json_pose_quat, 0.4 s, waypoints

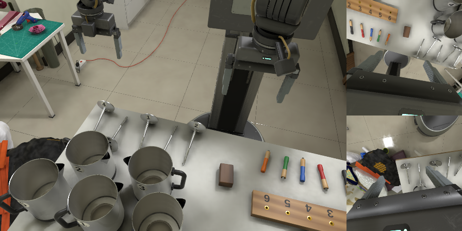R 329 -488 230, 0 0 -100, 0 100 0, 110. L 504 -39 307, 0 0 -100, 0 -100 0, 110. Camera 945 -132 685, -66 -13 -74, -21 98 2
{"right": {"position": [0.329, -0.488, 0.230], "rotation": [0.000, -0.001, 1.000, 0.000], "gripper": 0.110}, "left": {"position": [0.504, -0.039, 0.307], "rotation": [0.000, 1.000, 0.000, 0.000], "gripper": 0.110}}

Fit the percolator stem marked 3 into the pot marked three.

{"right": {"position": [0.329, -0.488, 0.240]}, "left": {"position": [0.504, -0.039, 0.317]}}
